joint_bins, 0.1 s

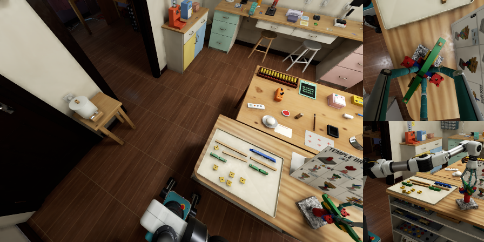R joints 134 72 -114 58 97 -105 28, 510 -735 154, -7 7 -100, 73 -68 -10, 30, tips 0 -23 200, 17 11 199, -17 11 199. Torso joints 192. Base. Camera 220 21 931, 41 25 -88, 50 -87 -1

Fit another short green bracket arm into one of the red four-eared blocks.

128 128 128 128 128 127 128 46 128 128 128 128 128 128 128 128 128 128 128 128 128
